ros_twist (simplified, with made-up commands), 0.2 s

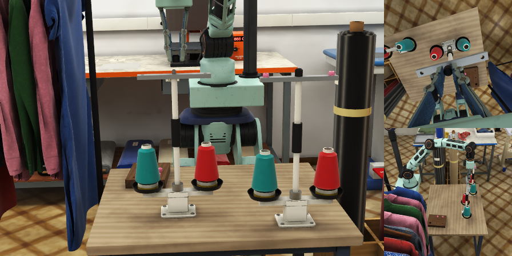R 584 -146 463, 0 1 -100, 0 -100 -1, 19. Base. Camera 2078 -131 656, -97 2 -26, 2 100 -2

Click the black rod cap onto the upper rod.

twist: {linear: {x: -0.006, y: -0.007, z: -0.010}, angular: {x: 0.00, y: 0.00, z: 0.00}}
gripper: {position: 0.009}
cmd_vel: {linear: {x: 0.000, y: 0.000}, angular: {z: 0.00}}
